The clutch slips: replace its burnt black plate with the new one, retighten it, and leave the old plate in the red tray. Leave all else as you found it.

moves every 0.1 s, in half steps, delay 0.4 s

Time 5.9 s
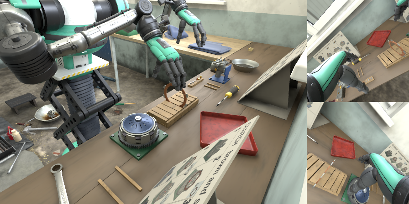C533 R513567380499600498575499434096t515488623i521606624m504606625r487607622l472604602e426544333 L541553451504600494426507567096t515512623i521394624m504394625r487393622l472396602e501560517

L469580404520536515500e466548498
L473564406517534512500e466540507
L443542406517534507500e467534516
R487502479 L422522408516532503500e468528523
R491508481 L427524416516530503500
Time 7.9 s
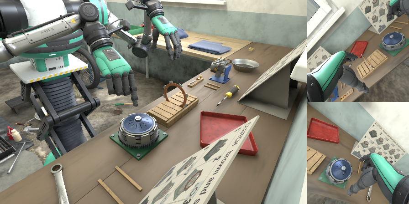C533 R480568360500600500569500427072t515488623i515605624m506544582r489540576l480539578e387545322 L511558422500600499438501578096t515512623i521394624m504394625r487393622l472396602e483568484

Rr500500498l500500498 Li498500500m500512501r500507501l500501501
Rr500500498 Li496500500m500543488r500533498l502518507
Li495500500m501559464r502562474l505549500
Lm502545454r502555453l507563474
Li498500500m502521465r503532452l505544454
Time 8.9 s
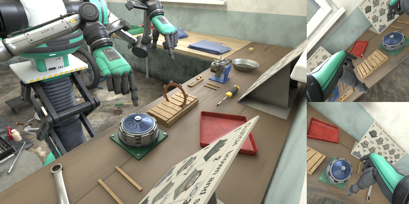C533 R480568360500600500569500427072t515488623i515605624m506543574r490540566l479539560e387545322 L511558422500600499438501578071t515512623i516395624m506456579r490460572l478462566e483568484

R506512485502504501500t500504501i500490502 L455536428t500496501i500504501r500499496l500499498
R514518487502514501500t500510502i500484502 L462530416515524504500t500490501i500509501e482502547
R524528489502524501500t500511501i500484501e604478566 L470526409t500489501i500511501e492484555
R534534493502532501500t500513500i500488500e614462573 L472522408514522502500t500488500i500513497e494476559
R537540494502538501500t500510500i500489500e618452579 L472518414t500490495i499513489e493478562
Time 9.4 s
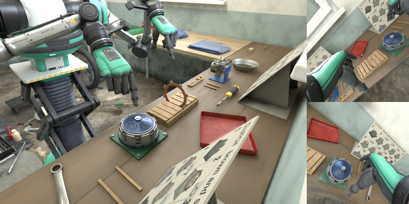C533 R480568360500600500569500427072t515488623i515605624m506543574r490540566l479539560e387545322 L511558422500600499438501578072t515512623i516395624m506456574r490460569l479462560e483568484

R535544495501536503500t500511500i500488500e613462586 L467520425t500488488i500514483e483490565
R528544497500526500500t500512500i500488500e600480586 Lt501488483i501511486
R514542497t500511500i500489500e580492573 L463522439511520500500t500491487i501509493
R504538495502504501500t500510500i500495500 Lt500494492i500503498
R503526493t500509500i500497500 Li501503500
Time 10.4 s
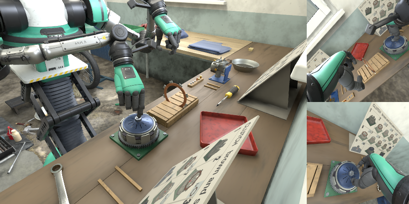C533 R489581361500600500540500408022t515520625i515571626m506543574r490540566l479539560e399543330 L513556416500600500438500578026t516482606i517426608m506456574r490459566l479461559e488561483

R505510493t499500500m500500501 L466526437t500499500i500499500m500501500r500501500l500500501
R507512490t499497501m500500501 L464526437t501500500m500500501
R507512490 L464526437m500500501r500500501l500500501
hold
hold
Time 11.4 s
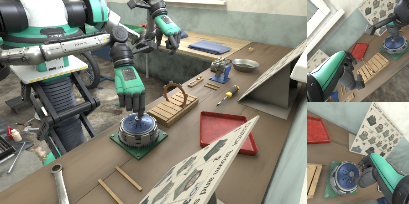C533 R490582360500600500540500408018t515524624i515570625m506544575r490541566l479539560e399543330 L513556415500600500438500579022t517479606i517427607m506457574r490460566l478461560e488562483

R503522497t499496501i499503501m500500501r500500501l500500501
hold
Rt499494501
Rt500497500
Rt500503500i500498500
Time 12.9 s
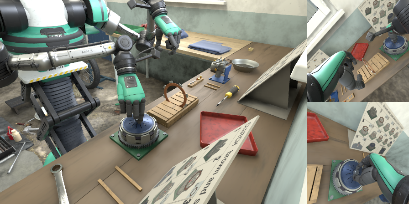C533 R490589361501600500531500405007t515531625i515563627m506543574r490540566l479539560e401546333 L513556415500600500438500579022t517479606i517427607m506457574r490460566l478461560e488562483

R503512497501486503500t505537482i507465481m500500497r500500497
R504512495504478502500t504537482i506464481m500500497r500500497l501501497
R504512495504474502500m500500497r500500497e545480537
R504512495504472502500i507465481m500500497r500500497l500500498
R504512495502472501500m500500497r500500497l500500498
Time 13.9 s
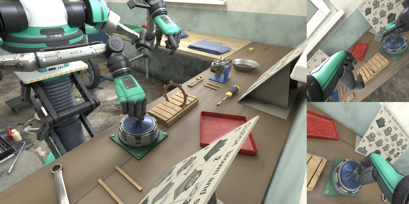C533 R490589361501600499556499417004t519533624i515560626m507544567r490540559l479540554e396545328 L513556415500600500438500579022t517479606i517427607m506457574r490460566l478461560e488562483

R508512497504430502500t498535483i507464481m500501498r499501499l500501499e528476512
R508512497504416502500e524478510
R505512498503410503500e528482512
R505512498503410503500e537482516
R508512497503410503500 L467526440
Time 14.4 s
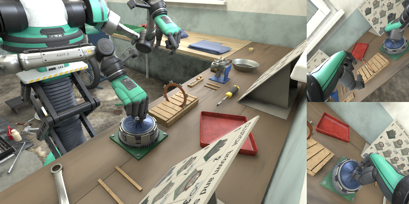C533 R490589361501600499583499444004t519533624i515560626m507544564r490541557l478541552e389544323 L513556415500600500438500579022t517479606i517427607m506457574r490460566l478461560e488562483

R509514495503404503500
R509514495501404503500
R509512493501406503500
R511512494501408503500
R506510496501410503500
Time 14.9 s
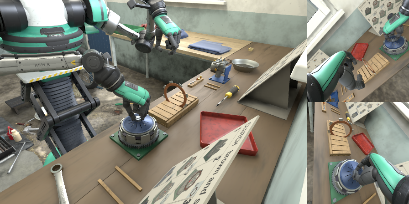C533 R490589361501600499595500530005t517533625i516560626m507545563r490542556l478541551e382543319 L513556415500600500438500579022t517479606i517427607m506457574r490460566l478461560e488561483

R506510496501410503500
R509510495501416503500t501528488i505473487r500501499
R511510496499448502500t501510497i501490497r500501500
Rt501500500i500501500r500499500
R509510493498498504500t501499500i500502500r500499500
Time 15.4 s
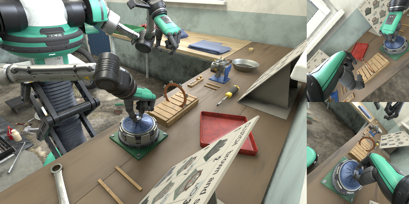C533 R490589361501600500550499587005t515533624i516560626m507545563r490542556l478541551e392546326 L513556415500600500438500579022t517479606i517427607m506457574r490460566l478461560e488561483

R508510492500510504500t500499500i500503500
R508508492498548504500i500502500e483490480
R510508491499586502500t500496499i499506500m500500502r500500502l500499501e457490458
R508510492500594500500t500494499i500509499m500500504r500499504l500499504
R505510493500590500500i499509500m500500505l500499503
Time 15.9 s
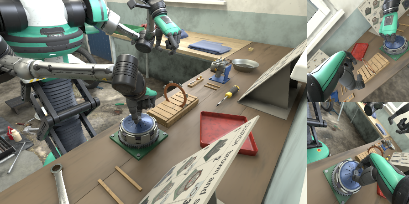C533 R490589362501600500524499597009t516529625i516561626m507545563r490541556l478541551e403544333 L513556415500600500438500579022t517479606i517427607m506457574r490460566l478461560e488561483

R504510495500588500500t499498500m500497505r500499506l501499506
R504506495501590498500i499501500m499499507l501499504e516468498
R502504494501592498500i500498500r500500504l501499504
R502504494500594500500i500497500m500500502r500500502
R504504495502600501500t500503500i500496500m500500502r500500502
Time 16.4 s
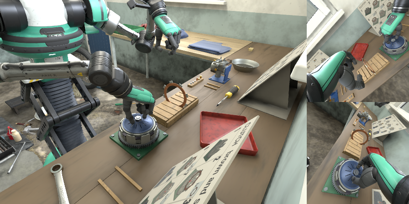C533 R490589361499600499584501555019t516524624i515571625m507545567r490540560l478540554e387545322 L513556415500600500438500579022t517479606i517427607m506457574r490460566l478461560e488561483

R506504496500604500500t501511498i501489498m500500499r500500499l500500499
R508506497499608502500t501518495i502483495m500500497r500500497l501500497e629492579
R506506496501610503500t500497500i500501500m500501501r500500501l500500501
R504506495501604503500i499507502m500500502
R503506497498566504500t501491502i499509502r500500502l500500502
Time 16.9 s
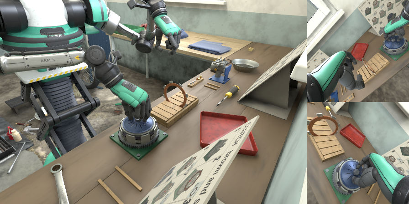C533 R490589361501600500592499460013t515527624i515568625m506543573r490540565l479539559e385543320 L513556415500600500438500579022t517479606i517427607m506457574r490460566l478461560e488562483

R503506497498524504500t500496501i499503500m500500501r500500501
Rt500499501
Rt500501500i500499500
hold
R504510495
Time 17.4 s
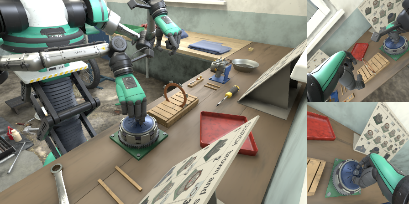C533 R490589361501600500545499411018t515524624i515570626m506543574r490540566l479539560e398545330 L513556415500600500438500579022t517479606i517427607m506457574r490460566l478461560e488562482

hold
R503512497
hold
hold
hold
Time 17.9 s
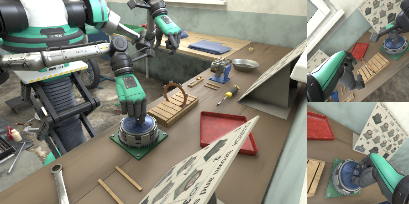C533 R490589361501600500545499411017t515524624i515569626m506543574r490540566l479539560e398545330 L513556415500600500438500579022t517479606i517427607m506457574r490460566l478461560e488562482

R485508496t500502500i500497500e553482544
R472506499t500510498i501489498m500500499r500501498l500500499
R504508511t500503499i500496499m500500501r500501500l501500500
R549510519t501510498i502489497m500500499r500500499l500500499
R558510503t500497501i500499500m500500501r500500501l500500501
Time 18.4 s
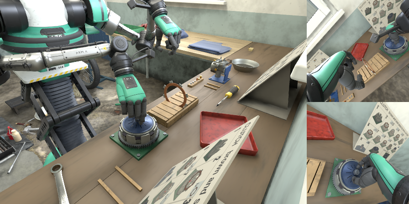C533 R489589362501600500545499411017t515525624i515569626m506543574r490540566l479539560e398545329 L513556415500600500438500579022t517479606i517427607m506457574r490460566l478461560e488562483

R535508474
R488506456502500501500r500500501
R453506458i500502500
R451510488t498500500i500501500e529488523
R472510519t495504499
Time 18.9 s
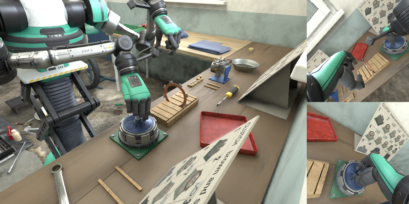C533 R495589362500600500545500411009t515530624i515564625m506543574r490540566l479539560e402545332 L514557415499600500438500579022t517479606i517427607m506457574r490460566l478461560e488562483

R519508537
R556508531
R558508501
R535508469i501495499
R487508453i500498500
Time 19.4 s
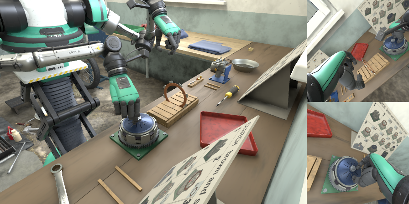C533 R486589362501600500545499410013t515527624i515566625m507543574r490540566l479539560e395545327 L513556415500600500438500579022t517479606i517427607m506457574r490460566l478461560e488562483

R450508459i500499500e517486512
R450508489
R475508518
R519510537
R556510531
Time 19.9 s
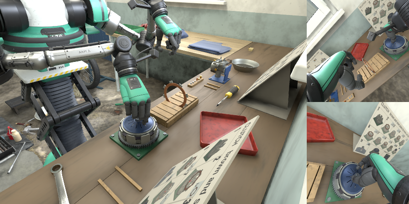C533 R491589360501600500545500411015t520525625i515566625m507543574r490540566l479539560e400545331 L514557415500600500438500579022t517479606i517427607m506457574r490460566l478461560e488562483

R558508501
R533508468t501500500
R487506453
R450506459e517486512
R450508489t497501500e530488522
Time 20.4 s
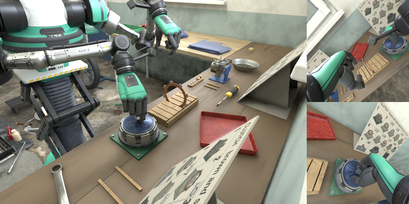C533 R494589364500600500544500410013t514527624i515567626m507543574r490540566l479539560e402545333 L513557415500600500438500579022t517479606i517427607m506457574r490460566l478461560e488561483

R472510519t494505499e556490548
R519510537t498502500e592488581
R557506529e611480602
R558508501t501500500
R534508471
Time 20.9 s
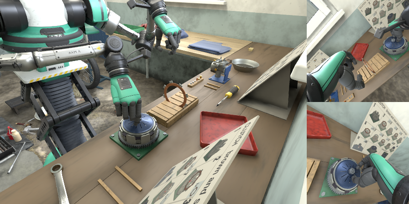C533 R485589361501600500545499410013t515527624i515566625m507543574r490540566l479539560e395545327 L513556415500600500438500579022t517479606i517427607m506456574r490460566l478461560e488562483

R487508453
R450506459
R450508489
R473510517t494504499
R520510535t498502500e592482579
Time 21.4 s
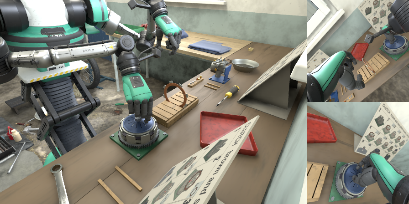C533 R493588360500600500545500411013t518527624i515566625m507543574r490540566l479539560e400544331 L514557415500600500438500579022t517479606i517427607m506457574r490460566l478461560e488561483

R556508531
R558506501
R532508470t501500500
R487508453
R450508459
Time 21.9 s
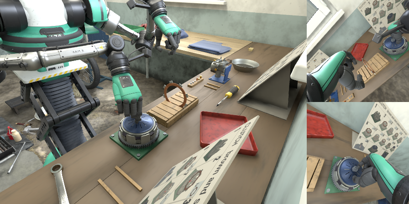C533 R489589363500600499544499410014t514527624i514570626m507543574r490540566l479539560e397545329 L513556415500600500438500579022t517479606i517427607m506457574r490460566l478461560e488561483

R450508489
R472508519t494504499
R522508535e592482579
R557510529t499500500e612476600
R558508501e597476589
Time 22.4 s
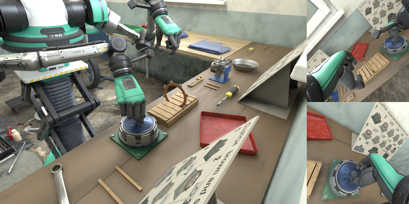C533 R487588359501600500544499410014t516526625i515566625m507543574r490540566l479539560e395545327 L513556415500600500438500579022t517479606i517427607m506457574r490460566l478461560e488561483

R532508470t501500500
R487506453
R450506459
R450510489
R472510519t494505499
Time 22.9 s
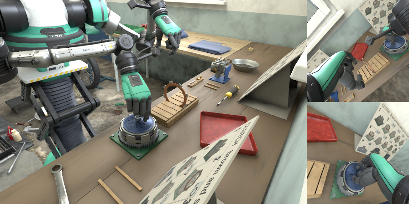C533 R494589363500600500544500410013t514527624i515566625m507543574r490540566l479539560e402544333 L514557415500600500438500579022t517479606i517427607m506456574r490460566l478461560e488562482

R519508537t498502500
R556508531e610476599
R558508501
R533508468t501500500
R487506453
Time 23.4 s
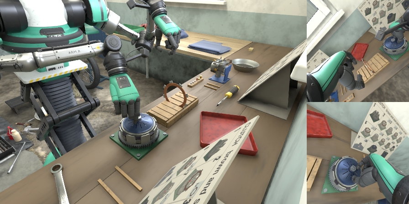C533 R487588362500600499544499410013t514527624i515568626m507543574r490540566l479539560e397546329 L513556415500600500438500579022t517479606i517427607m506457574r490460566l478461560e488562482

R453508458t501498500i500501500
R460510481t497499500
R488510503t494503499
R513508516i500501500
R523508512t500501500
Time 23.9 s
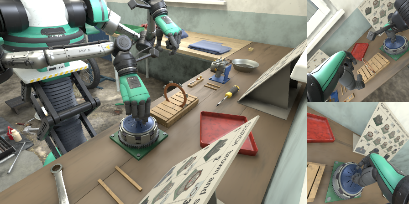C533 R490588359501600500545500411017t520523625i515566625m507543574r490540566l479539560e397545329 L513556415500600500438500579022t517479606i517427607m506457574r490460566l478461560e488562483

R518508503
Rt501500500
hold
hold
hold
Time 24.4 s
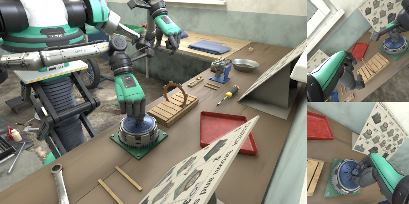C533 R490588361500600500545500410014t514526624i515568625m507543574r490540566l479539560e398545329 L513556415500600500438500579022t517479606i517427607m506457574r490460566l478461560e488562482

hold
R486508498t500503499i500497499
R472506503t500507498i500493498m500500498r500500498l500500498e550486541
R507506514t500502500i500498500m500501500r499500500l500500499e574480566
R550508519t500506499i501493499m500500499r500500499l500500499e602478596
